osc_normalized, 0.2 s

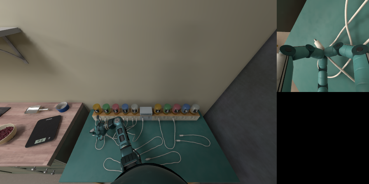R 311 431 54, -25 55 -80, 36 -71 -60, 2, tips 0 -6 134, 10 6 137, -8 5 137. Base. Head 17 43. Camera 110 25 801, 70 22 -68, 30 -96 0

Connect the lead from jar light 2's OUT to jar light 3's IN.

[0.058, -0.002, 0.027, 0.067, -0.035, -0.164, 1.00, 0.000, 0.000, 0.000, -0.007, -0.003, -0.002, 0.006, -0.003, -0.005, 0.000, 0.000, 0.000, 0.000, 0.000]
